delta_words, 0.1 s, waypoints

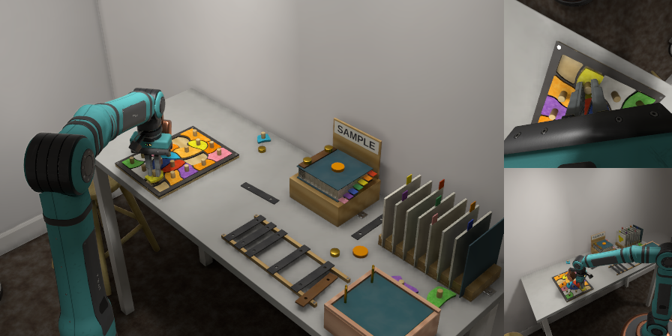R -331 1170 1634, -3 100 -4, -99 -2 16, 12. Base. Camera 1212, -2 58 81, 100 4 0

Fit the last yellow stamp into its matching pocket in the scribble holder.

R right 1 down 6 near 1 tipaway 1 close 12 B500500500
